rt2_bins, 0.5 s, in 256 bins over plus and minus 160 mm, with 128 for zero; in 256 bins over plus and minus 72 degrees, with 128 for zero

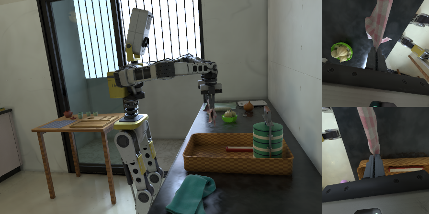R 504 -121 189, 0 1 -100, 99 17 0, 2. L 466 89 188, 0 0 -100, -99 -17 0, 2. Base. Camera 605 -1472 495, -27 94 -21, 96 26 -9

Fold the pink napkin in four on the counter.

0 101 150 122 128 128 109 255 130 143 123 128 128 109 255 128 128 128
